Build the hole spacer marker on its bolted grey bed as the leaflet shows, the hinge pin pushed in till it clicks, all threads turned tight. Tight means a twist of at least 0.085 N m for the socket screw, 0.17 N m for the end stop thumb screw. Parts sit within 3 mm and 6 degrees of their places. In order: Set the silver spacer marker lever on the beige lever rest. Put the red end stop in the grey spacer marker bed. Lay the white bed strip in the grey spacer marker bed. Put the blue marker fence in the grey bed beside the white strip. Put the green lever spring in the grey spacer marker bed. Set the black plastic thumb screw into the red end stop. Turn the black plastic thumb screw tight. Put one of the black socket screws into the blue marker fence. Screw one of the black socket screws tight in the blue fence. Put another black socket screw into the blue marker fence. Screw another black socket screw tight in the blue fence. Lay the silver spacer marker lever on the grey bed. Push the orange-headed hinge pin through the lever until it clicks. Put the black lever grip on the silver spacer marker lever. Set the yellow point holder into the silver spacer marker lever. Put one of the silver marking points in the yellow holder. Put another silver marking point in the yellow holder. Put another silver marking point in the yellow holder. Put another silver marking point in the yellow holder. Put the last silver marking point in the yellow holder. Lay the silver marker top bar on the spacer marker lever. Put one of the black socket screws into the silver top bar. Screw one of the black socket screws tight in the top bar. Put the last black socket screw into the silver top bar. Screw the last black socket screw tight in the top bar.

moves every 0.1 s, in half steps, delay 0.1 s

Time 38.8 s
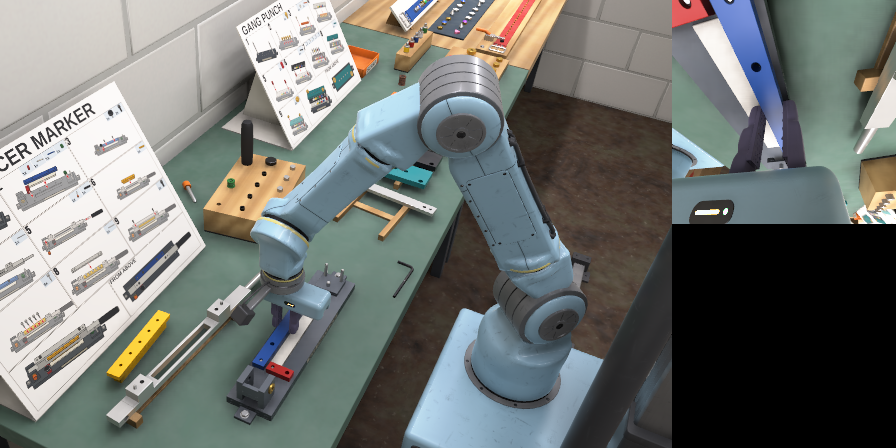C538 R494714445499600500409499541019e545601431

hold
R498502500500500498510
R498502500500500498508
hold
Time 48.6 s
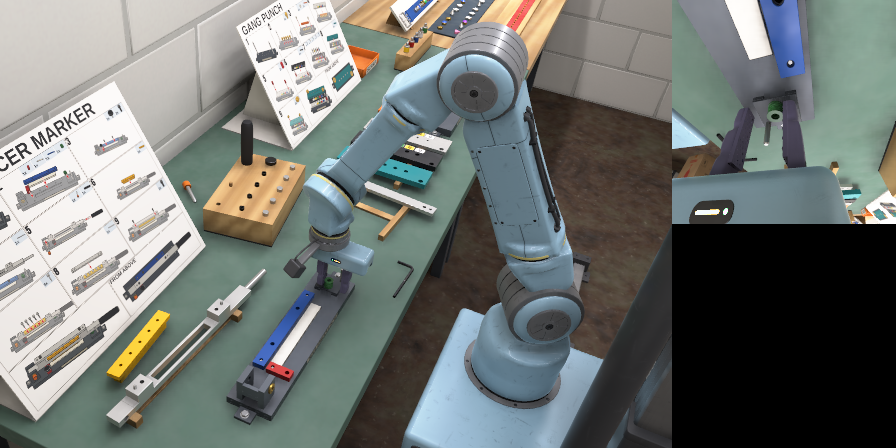C538 R512713471499600501409499542033e554596445

R498472501500496500500
R498454508500474500500
R495440519500450500500
R488440540500432500500
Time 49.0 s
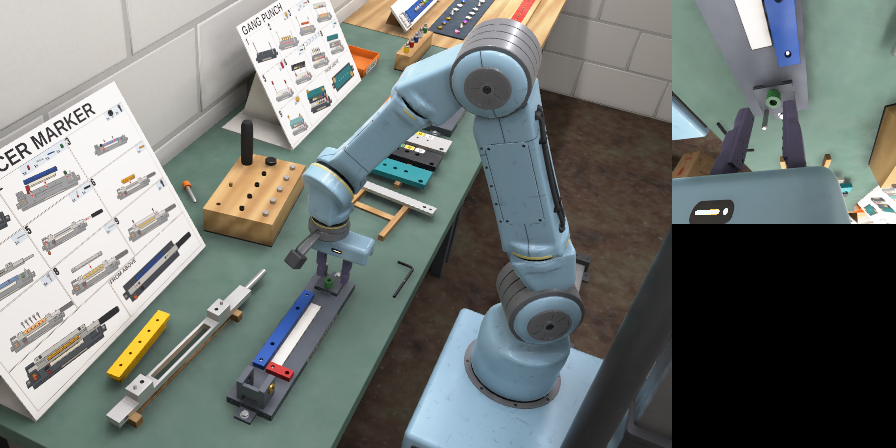C538 R512706471499600500406499535033e559593445

R481450557500424500500
R478462569500422500500
R477474575500422500500
R474484576500424500500
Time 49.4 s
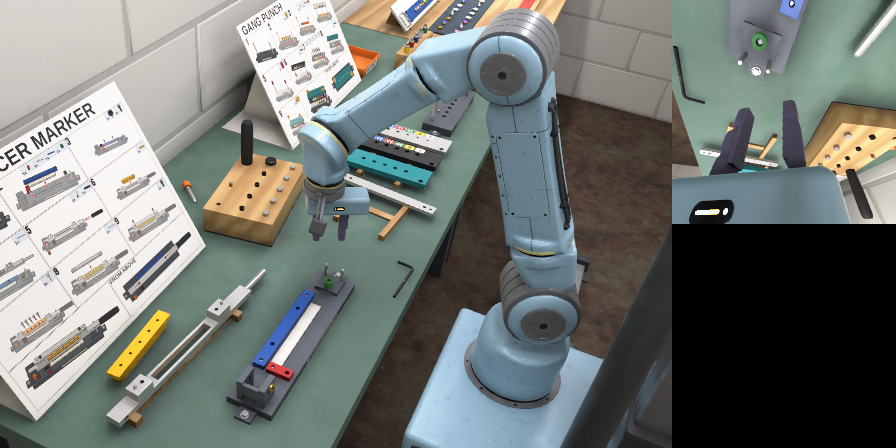C538 R508695483499600500402499480033e564592451

R474492578500422500500
R475496580502420500500
R474498584502418500500
R474500584500418500500
